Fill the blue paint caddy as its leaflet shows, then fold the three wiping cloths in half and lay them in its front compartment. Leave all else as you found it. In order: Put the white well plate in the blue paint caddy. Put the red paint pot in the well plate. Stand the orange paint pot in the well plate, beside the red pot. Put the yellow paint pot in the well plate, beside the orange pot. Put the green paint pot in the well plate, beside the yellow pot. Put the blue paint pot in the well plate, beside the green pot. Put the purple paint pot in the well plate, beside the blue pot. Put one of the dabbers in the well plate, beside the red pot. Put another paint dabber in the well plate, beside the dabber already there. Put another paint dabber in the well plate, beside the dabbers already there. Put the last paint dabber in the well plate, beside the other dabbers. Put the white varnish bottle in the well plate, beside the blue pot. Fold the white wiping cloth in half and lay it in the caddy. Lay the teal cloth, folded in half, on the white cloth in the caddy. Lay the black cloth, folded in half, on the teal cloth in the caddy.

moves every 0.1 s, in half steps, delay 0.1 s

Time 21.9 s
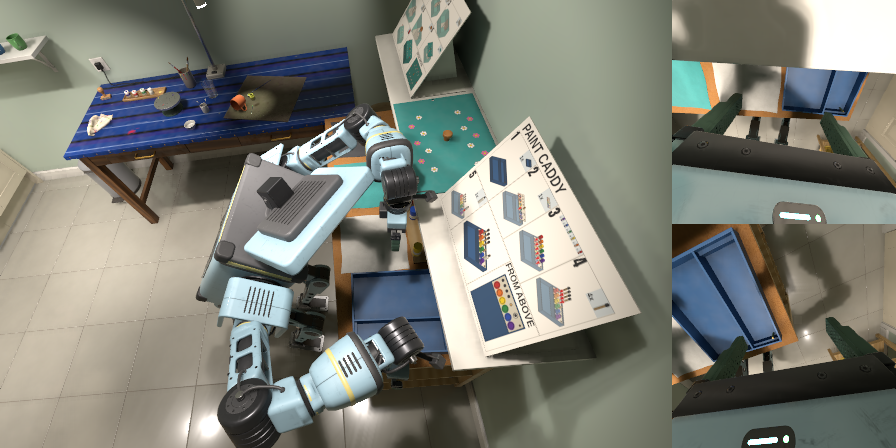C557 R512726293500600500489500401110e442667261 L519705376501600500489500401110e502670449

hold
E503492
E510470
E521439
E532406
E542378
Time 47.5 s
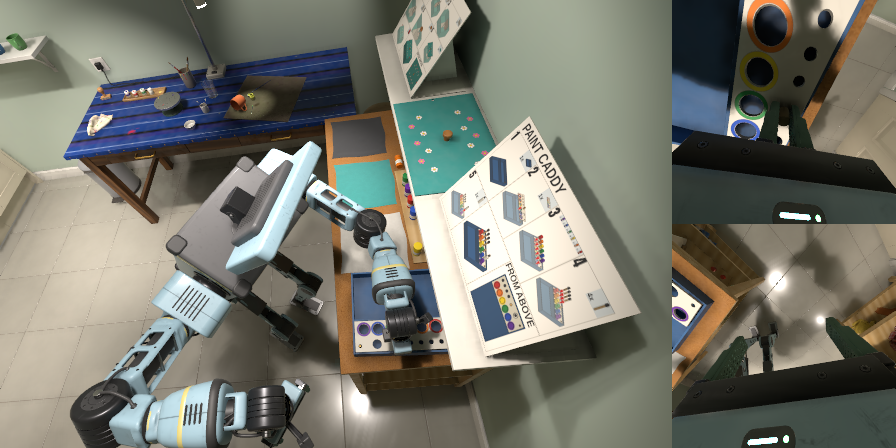C557 R448726264500600500451500413110e370667262 L517768313500600500513500401014e500721388

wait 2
L500500500
L500502500
L500504500
L500504500
L500506500
L500508500
L500500500
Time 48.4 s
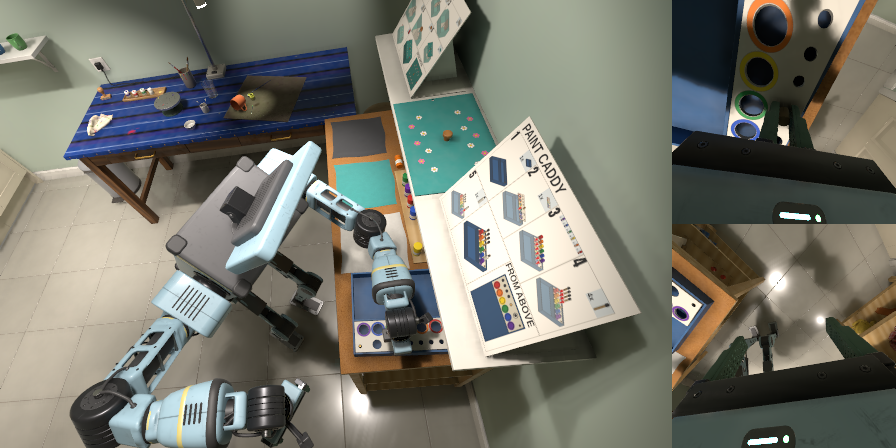C557 R448726264500600500451500413110e370667262 L517768313500600499513499401014e500721389

hold
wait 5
L501500502
hold
L499500504
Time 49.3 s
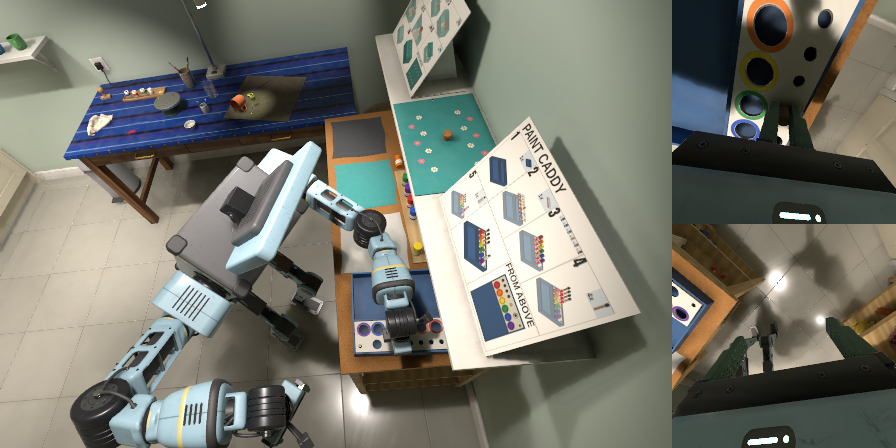C557 R448726264500600500451500413110e370667262 L517768313500600500513500401014e500721388

hold
L501500502
L501502502
L501504502
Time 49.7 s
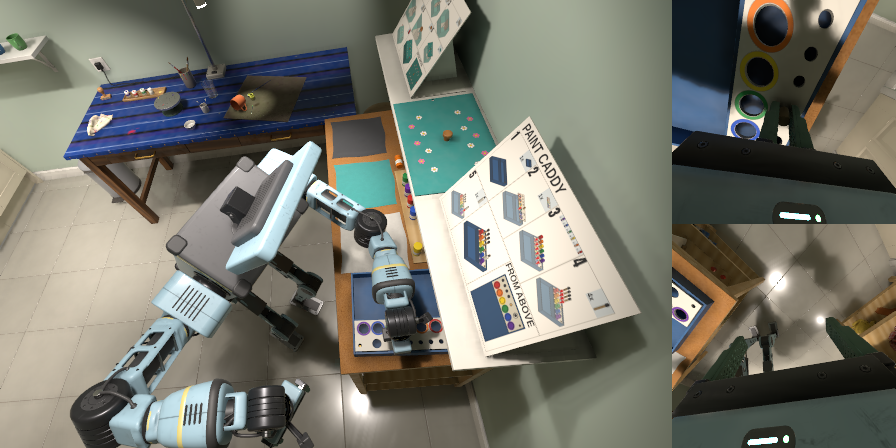C557 R448726264500600500451500413110e370667262 L516768314500600500513500401014e501721389

L501506502
L501506502
L500498500
hold
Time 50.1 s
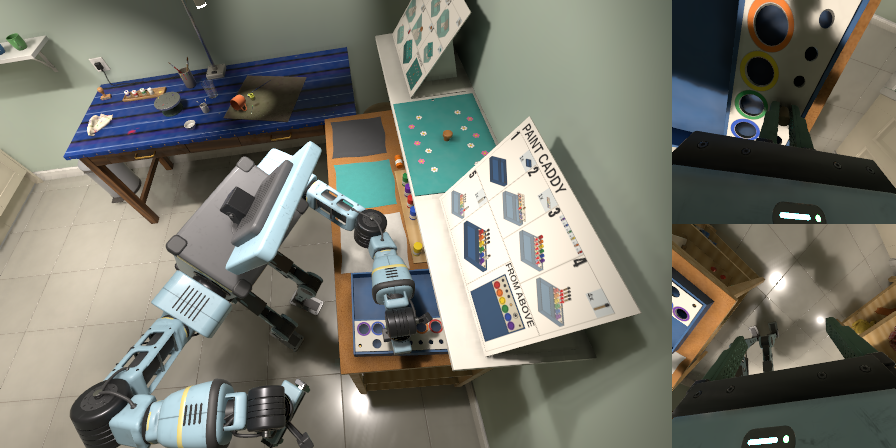C557 R448726264500600500451500413110e370667262 L516769314500600500513500401014e501722389

hold
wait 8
L500500500
L500502500
L498504501
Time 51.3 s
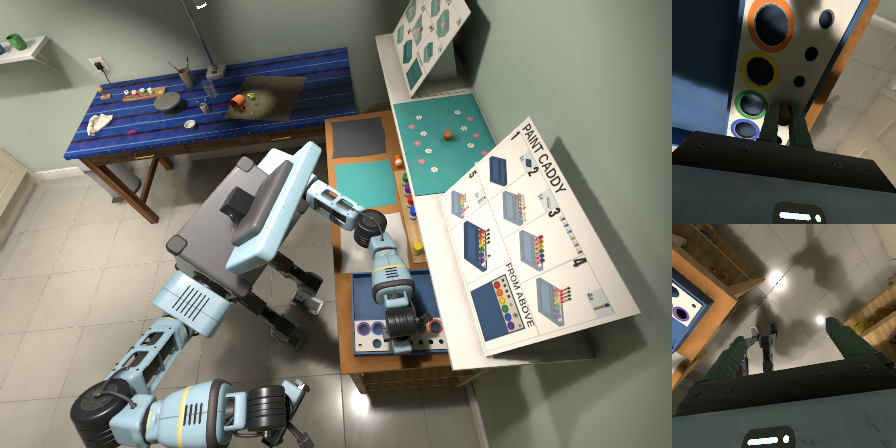C557 R448726264500600500451500413110e370667262 L516769314500600500513500401014e501722389

L498506501
L500506500
hold
L500504500
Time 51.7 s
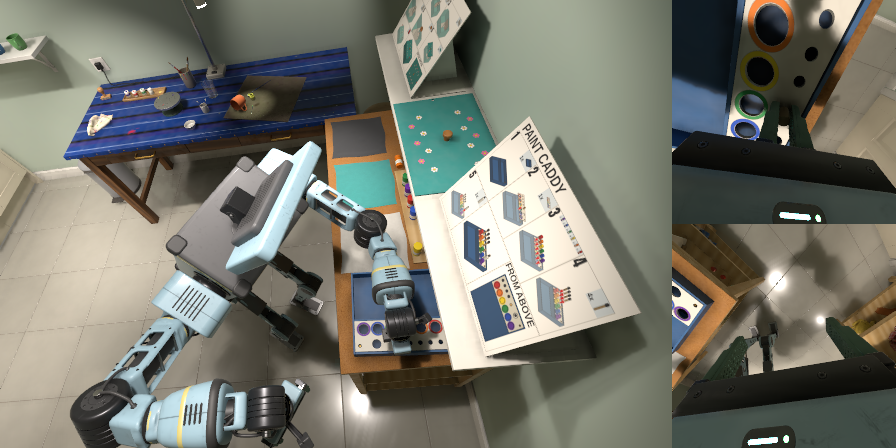C557 R448726264500600500451500413110e370667262 L516770314500600500513500401014e501722389

L500504500
L500504500
L500504500
L500504500
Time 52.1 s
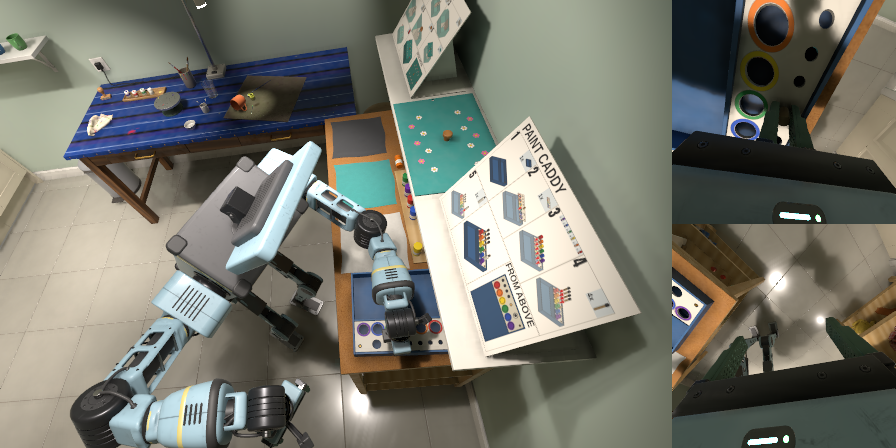C557 R448726264500600500451500413110e370667262 L516771314500600500513500401014e501723389

L500504500
L500504500
L500506500
L500506500
L500508500
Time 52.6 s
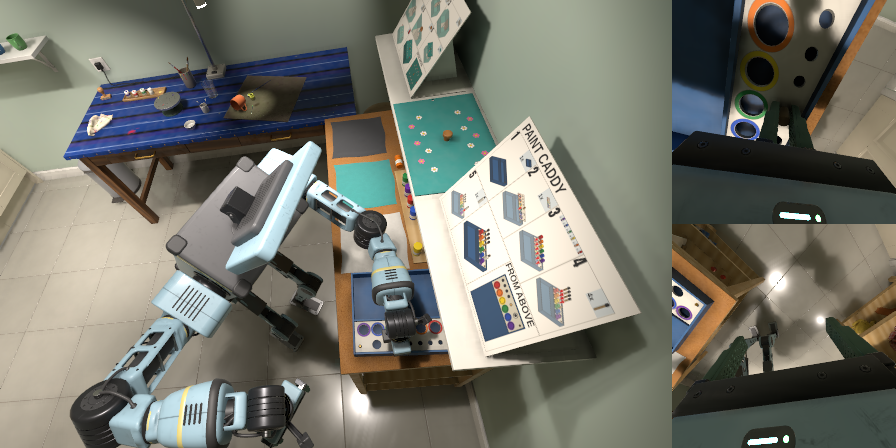C557 R448726264500600500451500413110e370667262 L516772314500600500513500401014e501723389

L500500500
hold
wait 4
L500500500500500500510
hold
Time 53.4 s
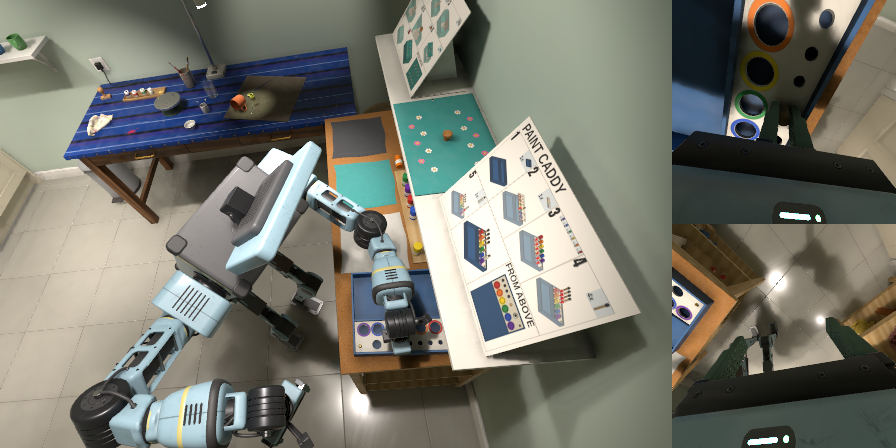C557 R448726264500600500451500413110e370667262 L516772314500600500513500401014e501723389

hold
hold
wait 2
L500486500
L501470502500500500503
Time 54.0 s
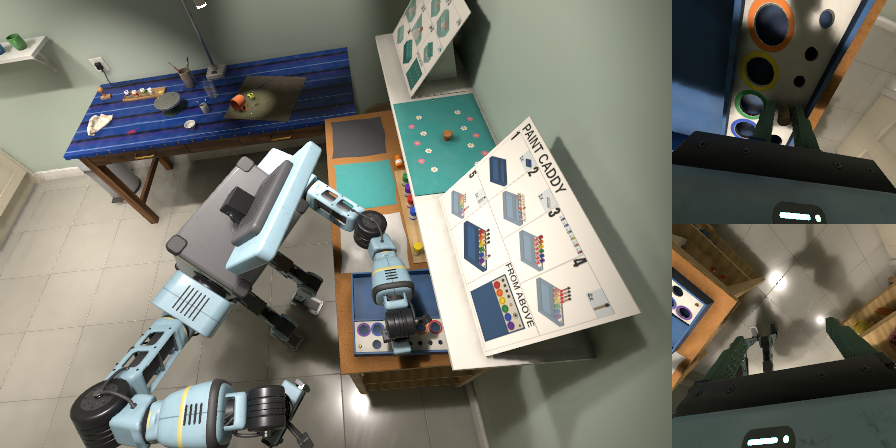C557 R448726264500600500451500413110e370667262 L516772314500600500513500401024e501723389

L501454510499500498500
L503450524501500496504
L505462555501502489500
L506478584501504485505
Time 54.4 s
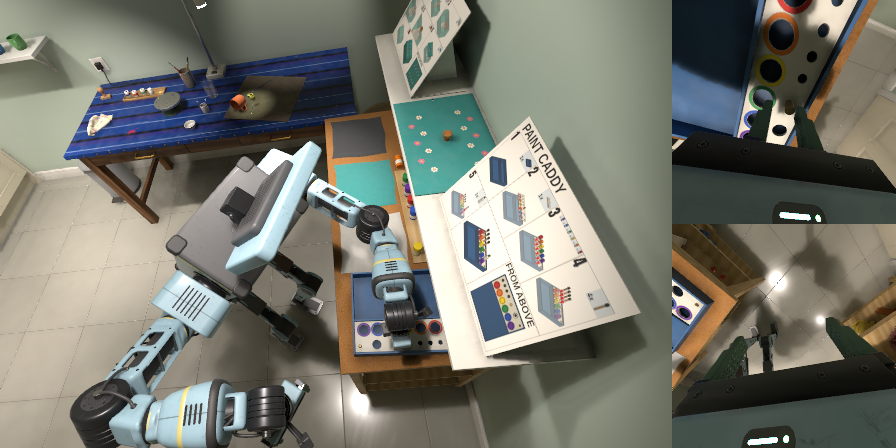C557 R448726264500600500451500413110e370667262 L517762317503600500513500401031e503720392

L509486602503506482500e551500599
L510486604502506480505e543486602
L508486604504506480500e535476602
L508486604504506480500e527462597
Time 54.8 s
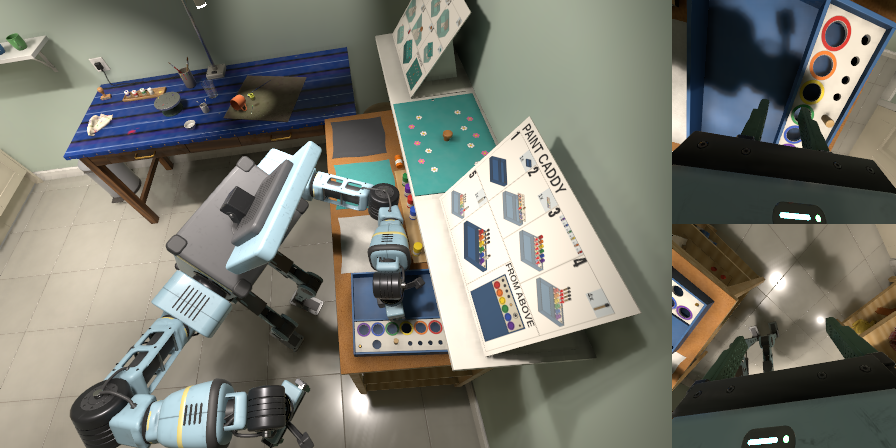C557 R448726264500600500451500413110e370667262 L518759336515599500509499400041e513719412

L512492603503504484500e520466601
L516498604503500489500
L519502605503500491500
L520504603503500491500
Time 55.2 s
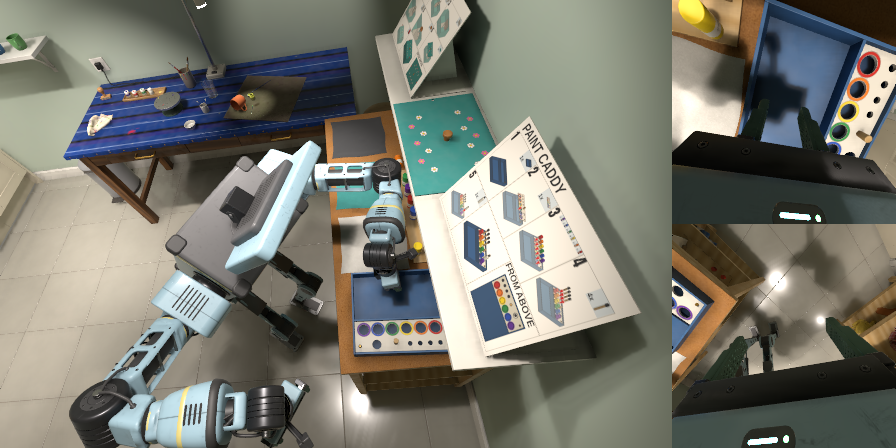C557 R448726264500600500451500413110e370667262 L521757358528596501507499400041e517713433

L521502600501500489500
L520504603501500491500e486496601
L520504603501500491500
L520502603501500491500
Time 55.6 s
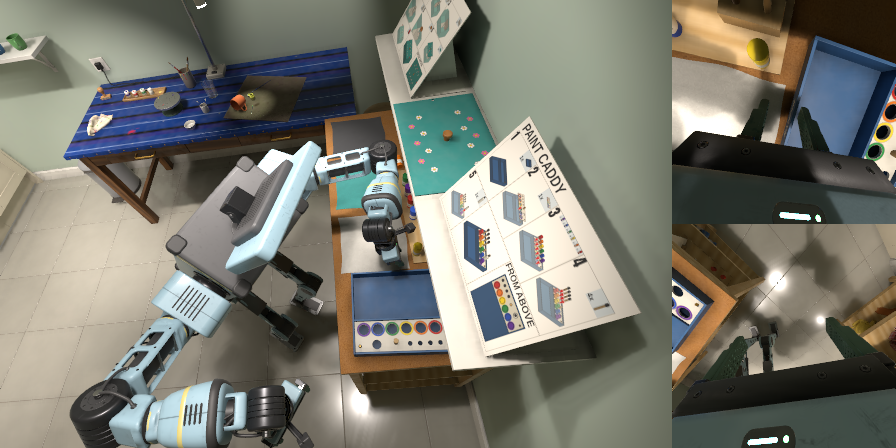C557 R448727264500600500451500413110e370667262 L526758383536593502506500400041e516714455

L521502600501500489500
L521502600501500489500
L520502601501500491500
L520502601501498491500
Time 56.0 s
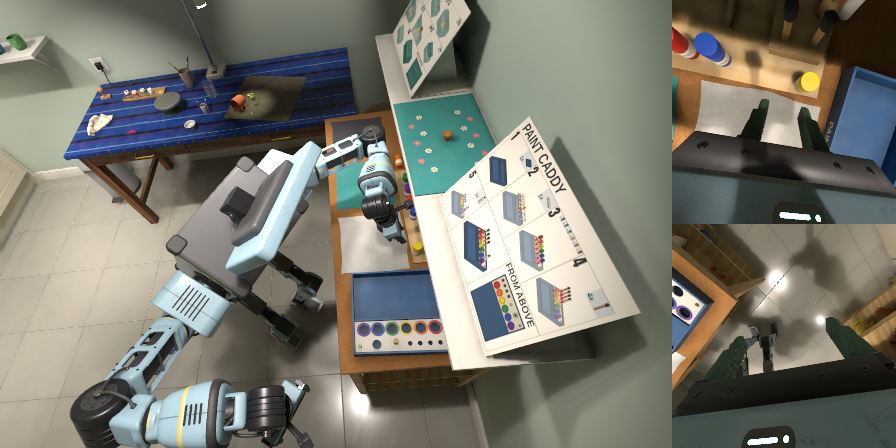C557 R448726264500600500451500413110e370667262 L531758405543590502506499400041e508715478

L520502601501498489500
L522502602501500491500
L524504602502500493500
L523504600501500497500
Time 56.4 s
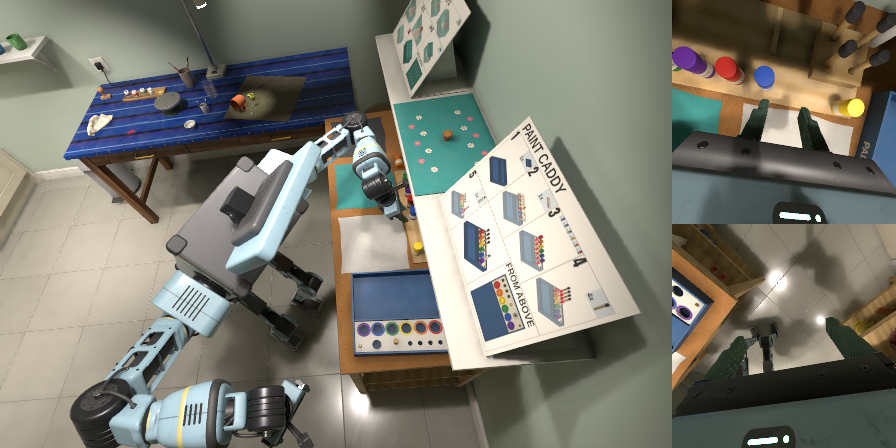C557 R448726264500600500451500413110e370667262 L534759424549587503506499400041e494716498

L522504588
L519504572
L513504555
L510502539
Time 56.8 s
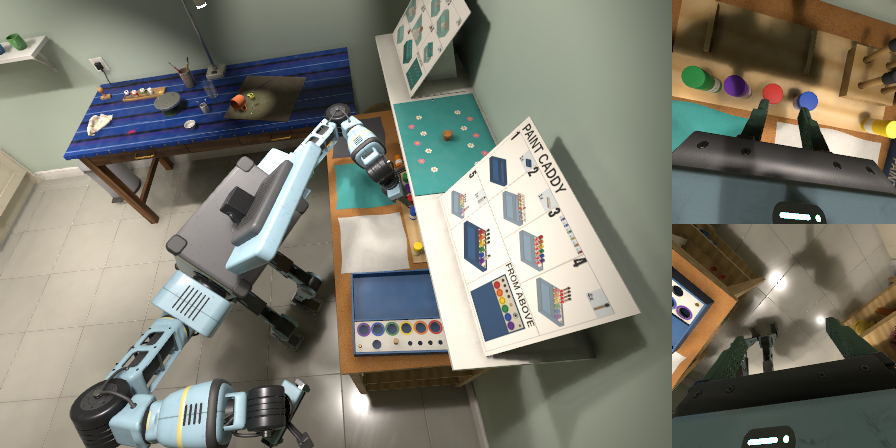C557 R448726264500600500451500413110e370667262 L539760444550587503506500400041e478715510

L507500521
hold
hold
hold
L502504499
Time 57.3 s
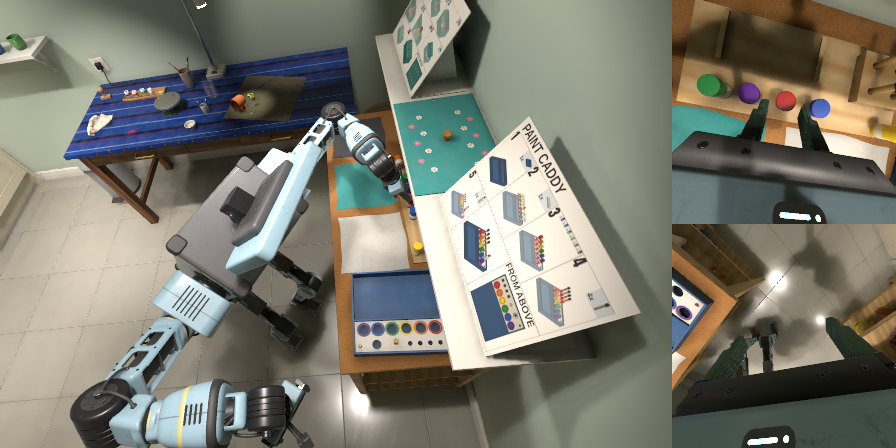C557 R448726264500600500451500413110e370667262 L540760448550587503506500400041e474715513

L506512500
L513518500
L515524500
L515526501
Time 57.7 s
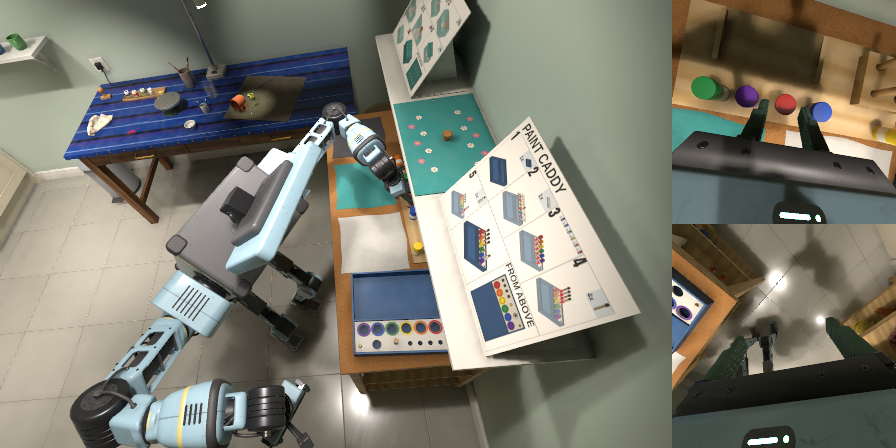C557 R448726264500600500451500413110e370667262 L542762448550587503506500400041e475715512

L515524501499500498500
L513520502
L508514499
L506508498
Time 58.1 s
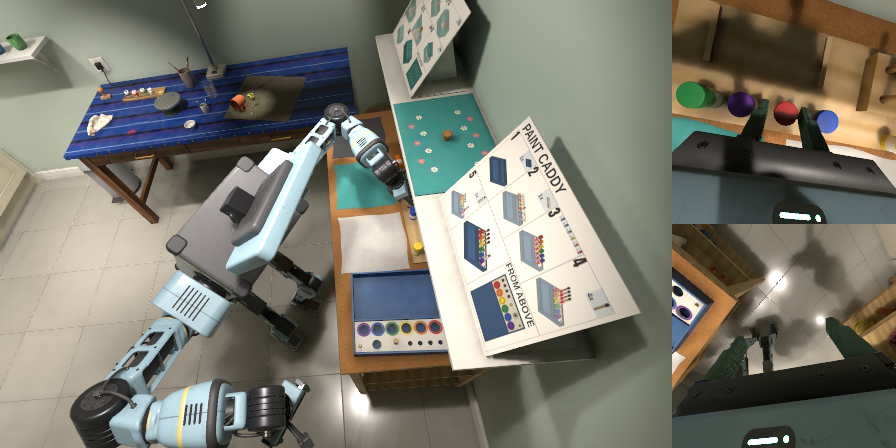C557 R448726264500600500451500413110e370667262 L545767448550586503506500400041e476716512

L502502499
hold
L500500500500500500494
L500500500
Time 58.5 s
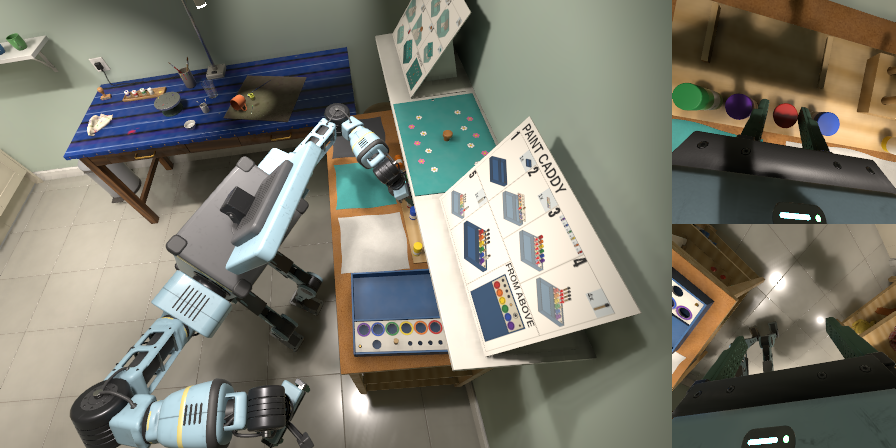C557 R448726264500600500451500413110e370667262 L546768448550586503506500400041e476716511

L500500500500500500494
hold
L500500500500500500494
hold
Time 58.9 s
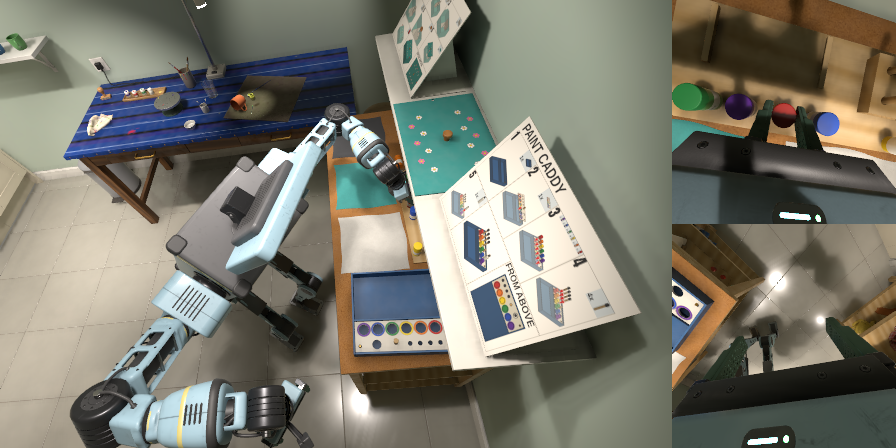C557 R448726264500600500451500413110e370667262 L546768448550586503506500400030e476716511

L500500500500500500494
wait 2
L500490500
L496480499
L486474494
L472472490
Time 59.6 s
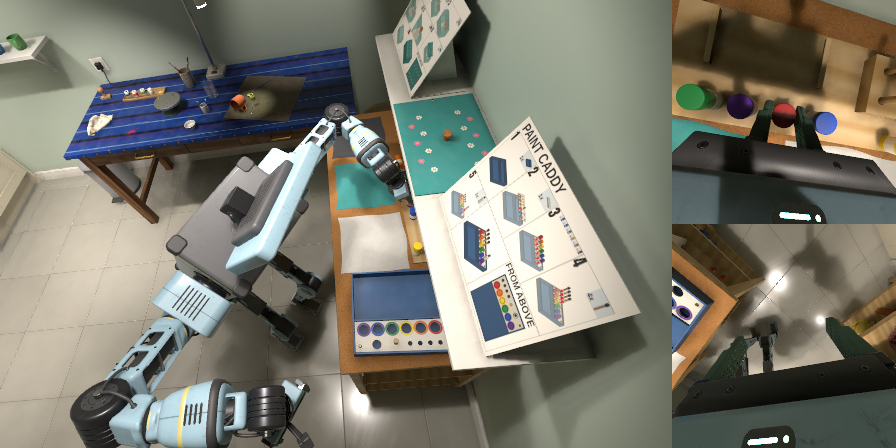C557 R448726264500600500451500413110e370667262 L546767448550586503506500400030e476715511

L459472484499500503500
L452474473
L462480447500504500500
L478486423502508499500
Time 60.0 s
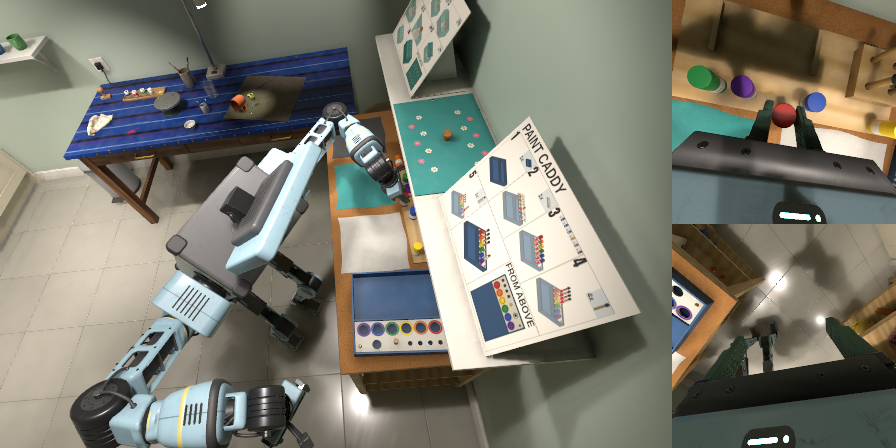C557 R448726264500600500451500413110e370667262 L539761445550587503506499400030e475715512

L488492409500508500500
Re500500500 L494494408500508500500e577498440
L494494408500510500500e574492430
L494492409500510500500e568494430
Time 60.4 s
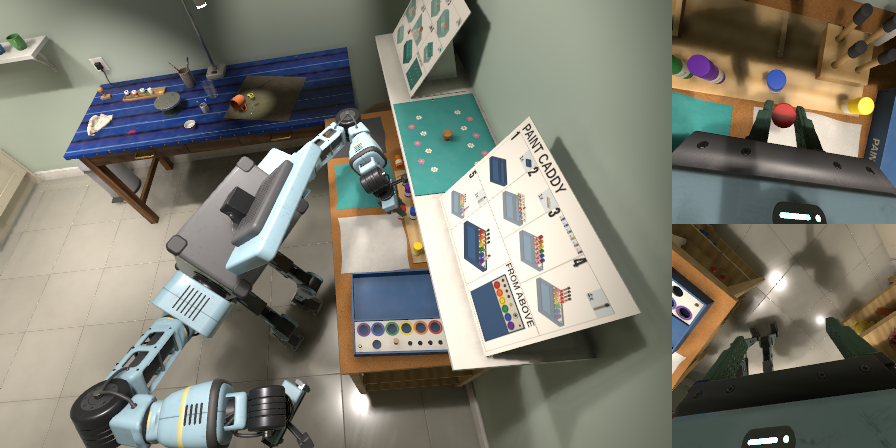C557 R448726264500600500451500413110e370667262 L534758426550587500501500400030e490716502

L494496408500510500500e564494425
L496496407500508500500
L496494407498508501500
L496496407498510501500
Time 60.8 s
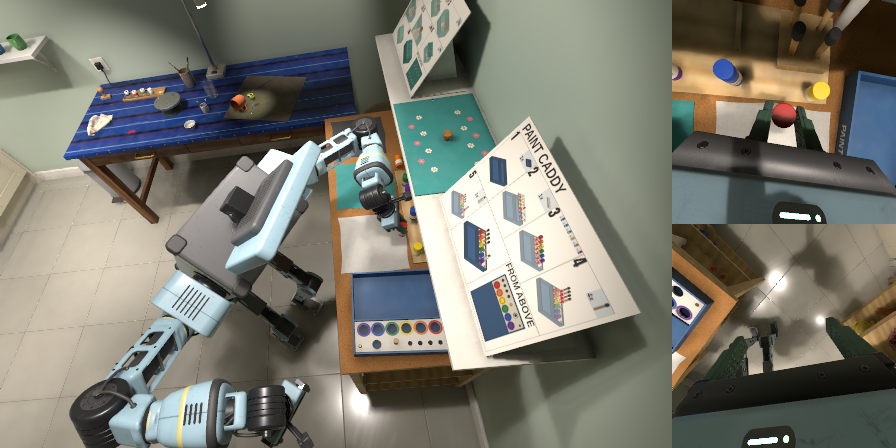C557 R448726264500600500451500413110e370666262 L533757407550587497494500400030e504714485

L502496409500510500500
L511496410500508500500
L520498410500508500500e529494419
L523500409499510498500e523494421
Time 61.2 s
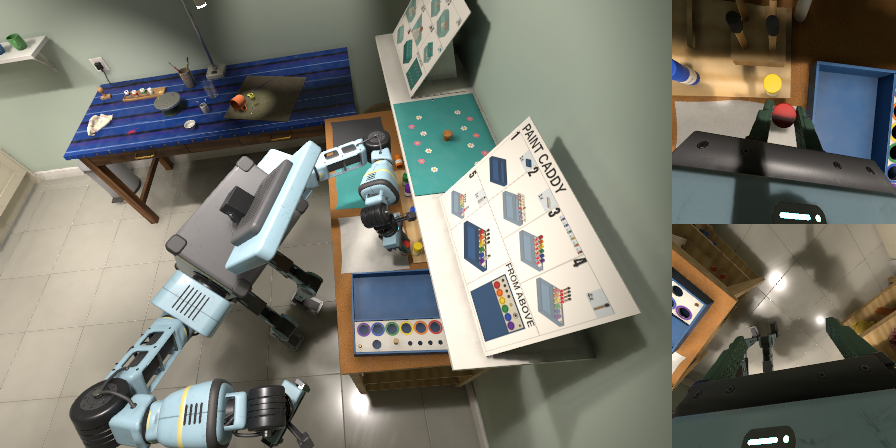C557 R448726264500600500451500413110e370667262 L533756387549587494488500401030e513714467

L524500411499510498500e517494423
L523500413497508499500
L524500411498508501500
L524500411500508500500
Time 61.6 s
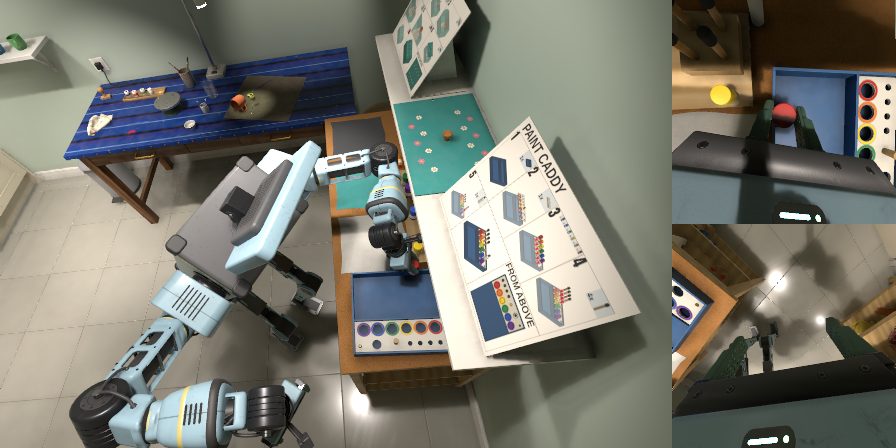C557 R448726264500600500451500413110e370666262 L538756368549587490481500402030e517713450

L524498411499510498500
L525500412499510498500
L525500412498508501500
L523500413498508501500e490496421
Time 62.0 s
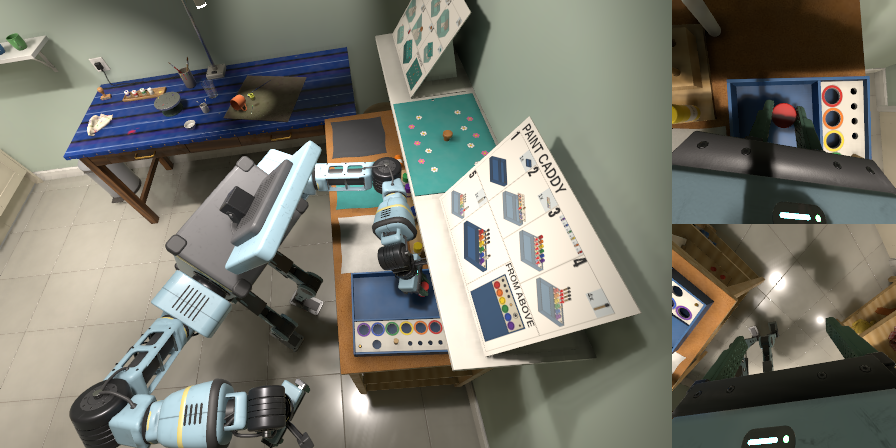C557 R448726264500600500451500413110e370667262 L543756349548587488475500403030e517714432

L521500420499508498500e486492425
L520500431499506498500
L516504445497504499500
L511512457497504499500
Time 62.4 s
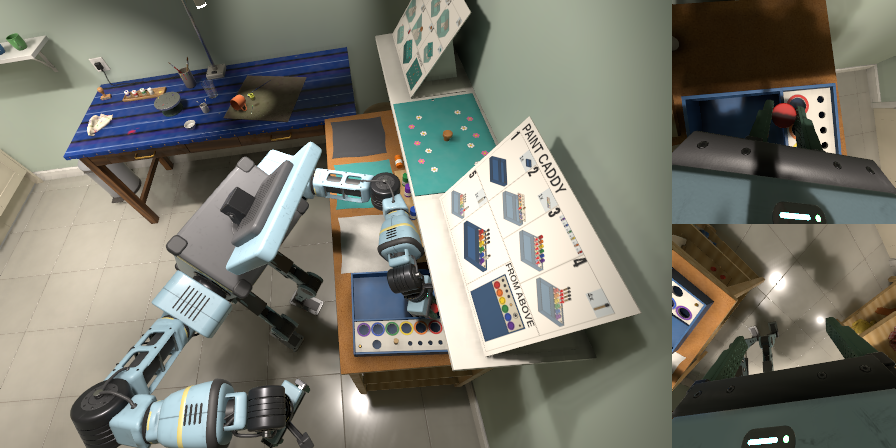C557 R448726264500600500451500413110e370667262 L547756333547587485471500404030e515713416

L508516472
L505514484
L502510493
hold
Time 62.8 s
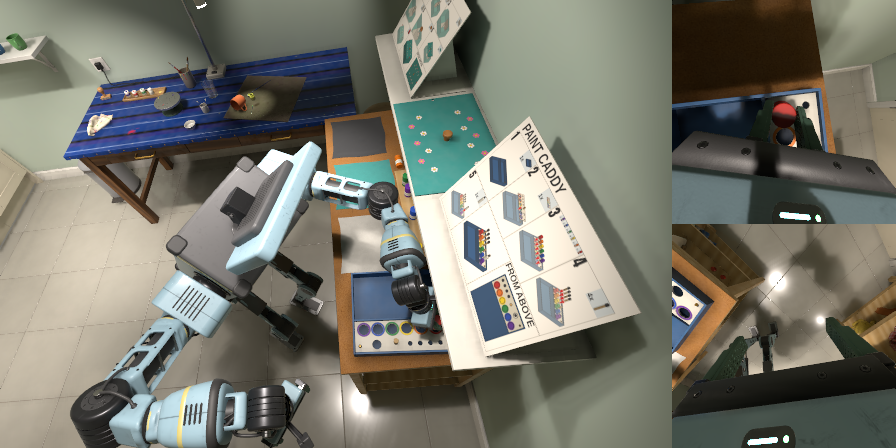C557 R448726264500600500451500413110e370667262 L550759324547587484469499405030e512715410

L500500500
hold
L500498500503500501500
L502500499
L502502499504500499500
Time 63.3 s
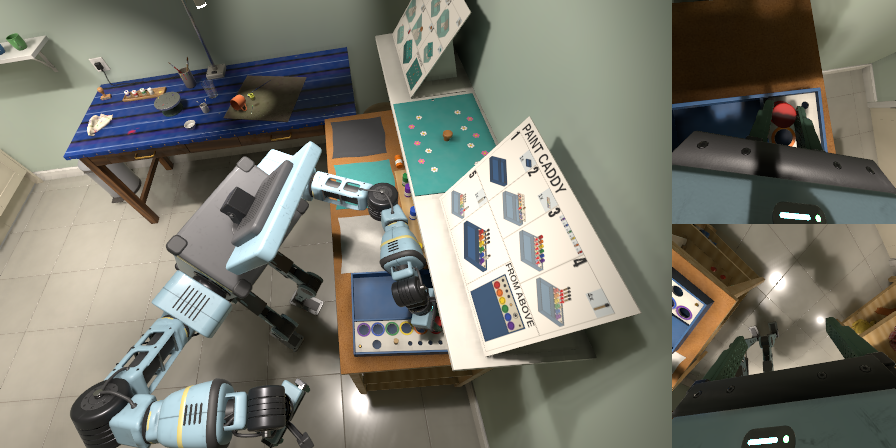C557 R448726264500600500451500413110e370667262 L550759324547587484468500405030e512715409

L499504498504500499500
L499502498504500499500
L500504500
L502508499
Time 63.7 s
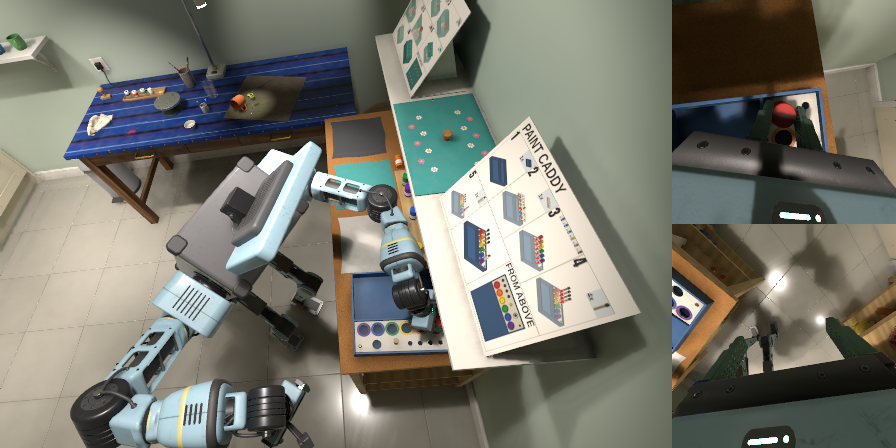C557 R448726264500600500451500413110e370667262 L550760324548587486468502405030e512715408

L500510500
L500508500
L500508500
L501510502
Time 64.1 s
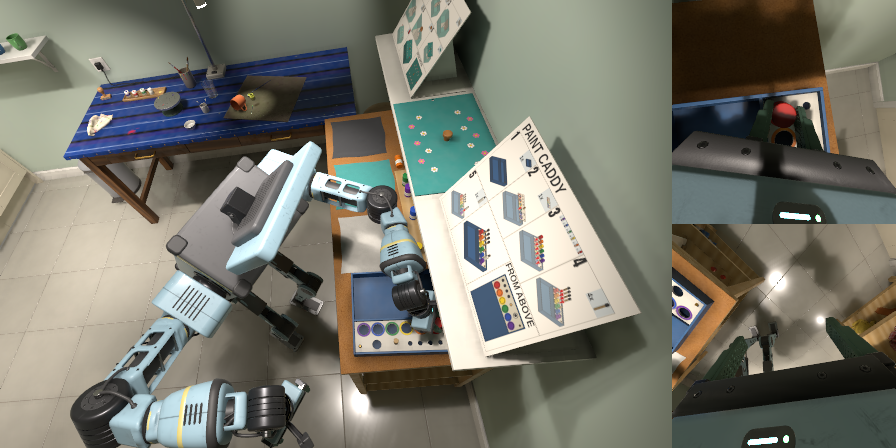C557 R448726264500600500451500413110e370667262 L550762324548587486468503405030e512716407

L500510500
L500508500
L500508500
L500508500
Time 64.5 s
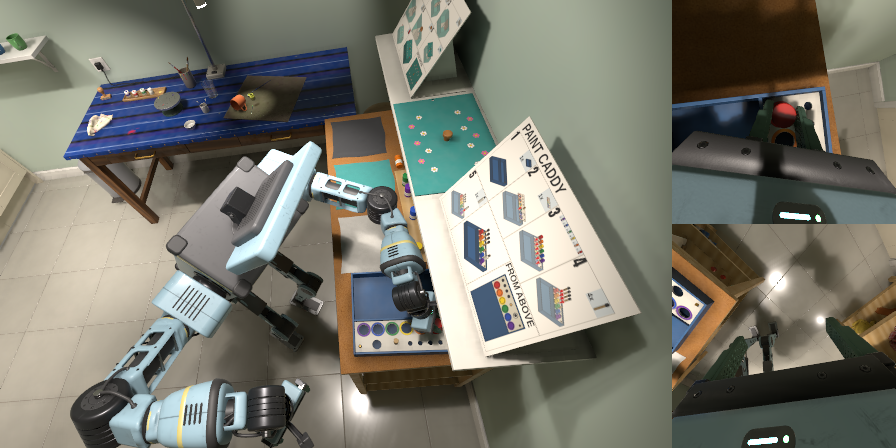C557 R448726264500600500451500413110e370667262 L550764324548587487468503405030e512717407

L500510500
L500508500
L500508500
L500508500
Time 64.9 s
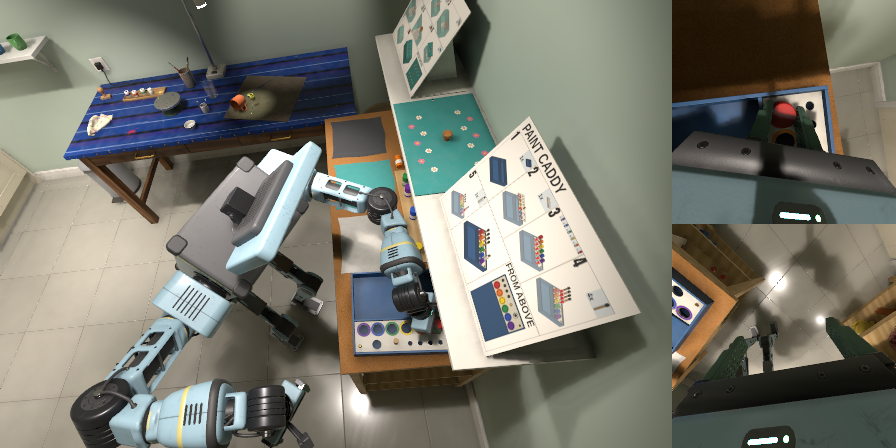C557 R448726264500600500451500413110e370667262 L550766324548587487468503405030e512718407

L500510500
L500508500
L500508500
L498508501
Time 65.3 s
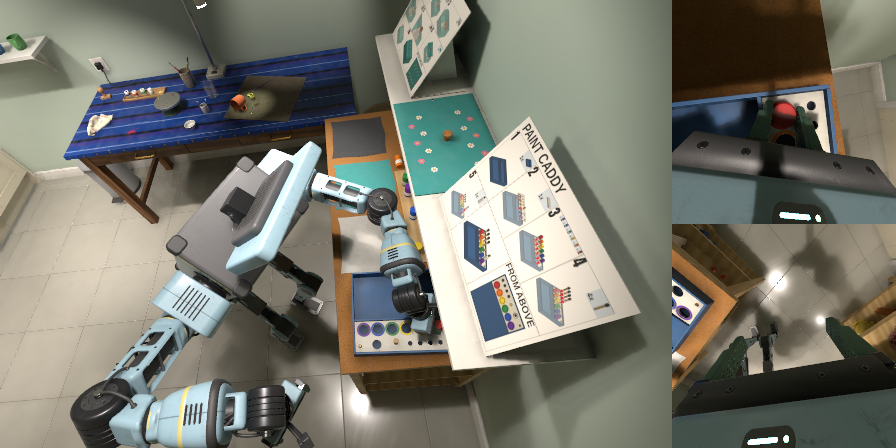C557 R448726264500600500451500413110e370667262 L550767324548587486468503405030e511719407

L498510501
L500508500
L500500500
hold
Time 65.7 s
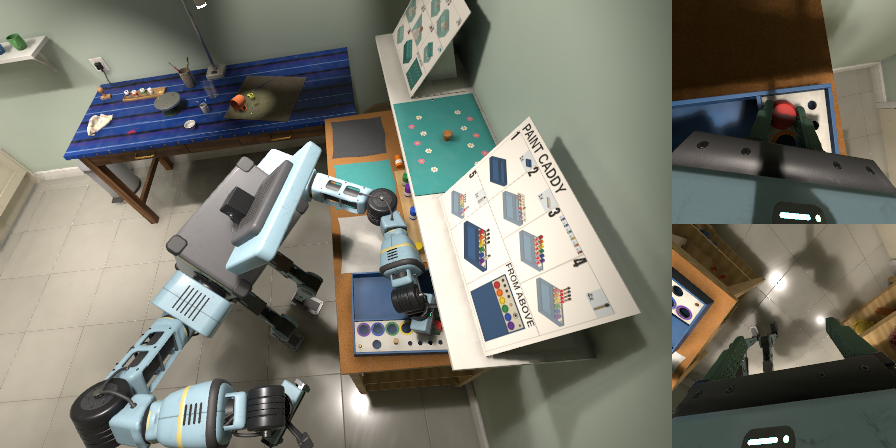C557 R447726264500600500451500413110e370667262 L550768324548587486469502405030e511720408

hold
hold
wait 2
L500500500500500500510
hold
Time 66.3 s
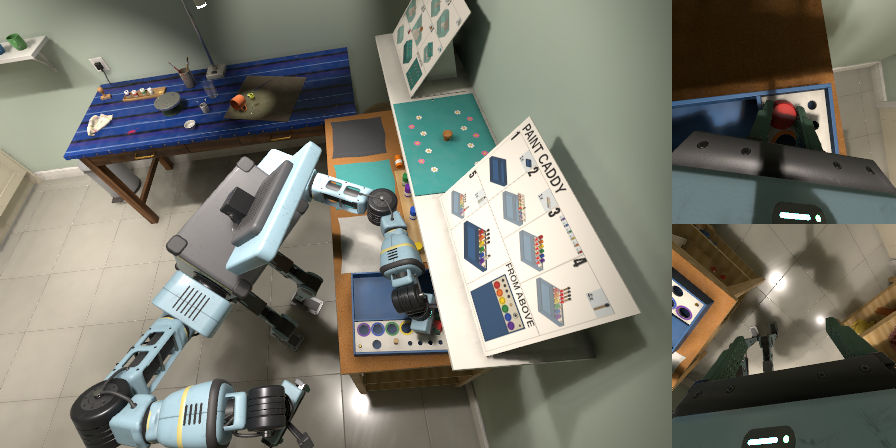C557 R448726264500600500451500413110e370667262 L550768324548587486468503405030e511720408

hold
hold
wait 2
L494488502
L485474507
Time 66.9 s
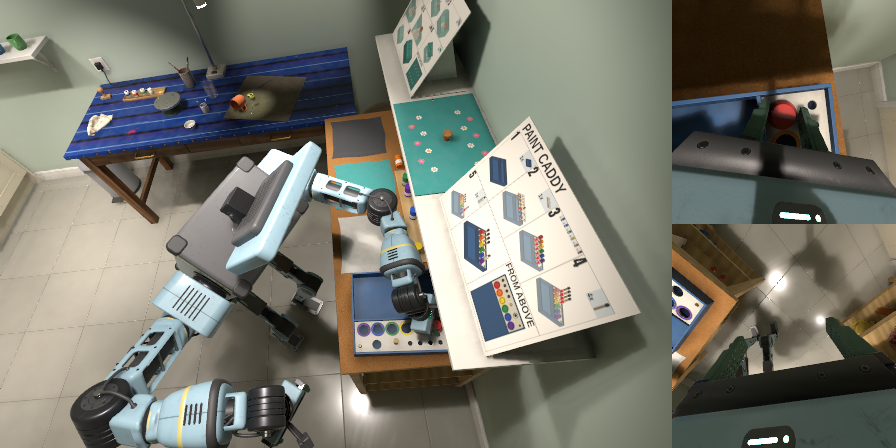C557 R448726264500600500451500413110e370667262 L550768324548587487468503405040e511720408

L477460514500498500500
L469458527501496502503
L465470555499488504500
L463488583500480506500e520492569
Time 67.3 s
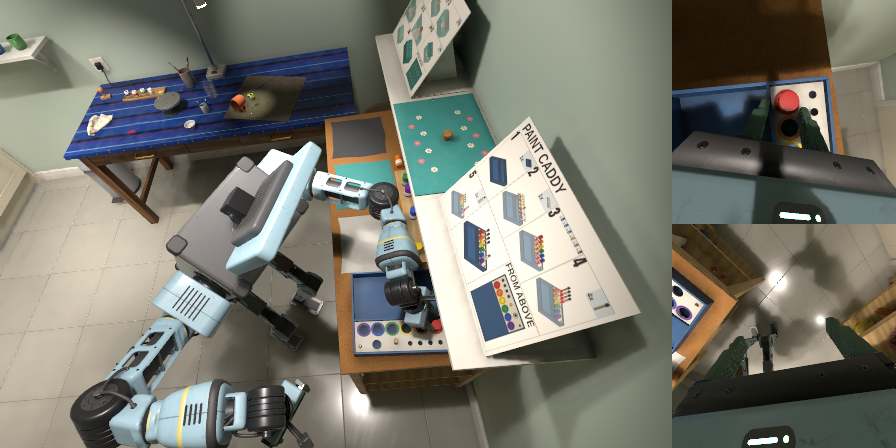C557 R448726264500600500451500413110e370667262 L545761327548587487470502405040e513717411

L462496598501476508500e519494574
L461498601501476508500
L463498600501476508500
L464500599501476510503
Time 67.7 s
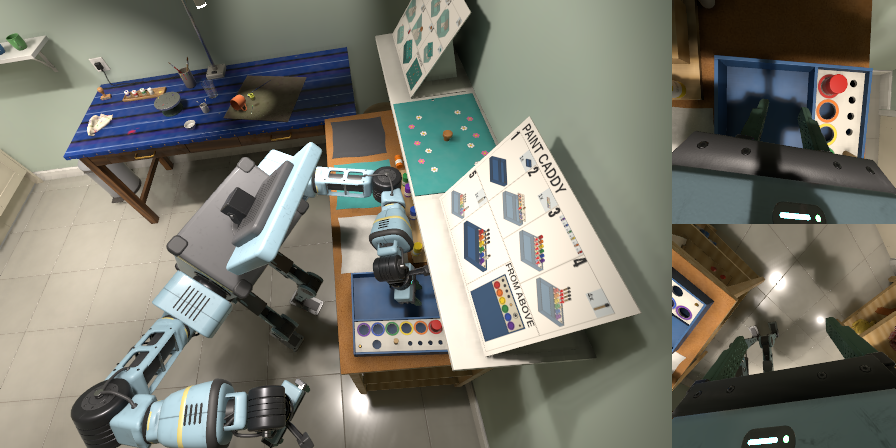C557 R448727264500600500451500413110e370667262 L537759346545589494485500401043e517716427

L468502603500476513500
L472506603498474513503e498504587
L476508604499472515500e494502586
L478510603499472515500e489506590
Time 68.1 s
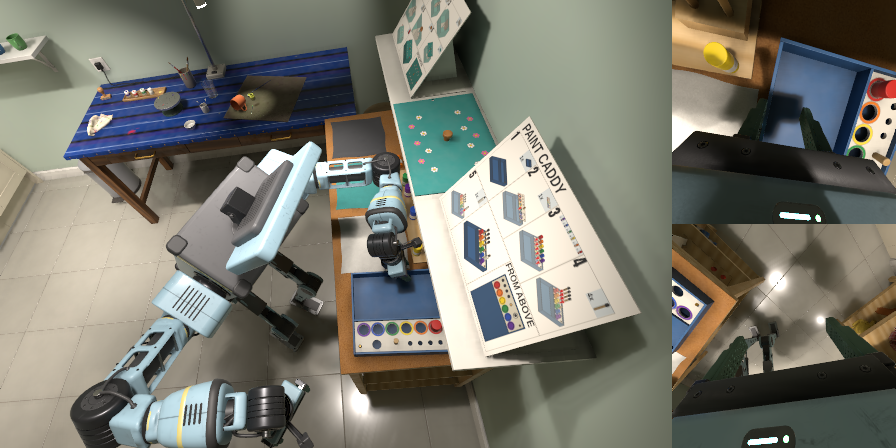C557 R448726264500600500451500413110e370667262 L529759370537593500505498400046e518717444

L480512603497472516500e482508596
L482510602497472516500
L482510602497472516500
L480508603497472516503
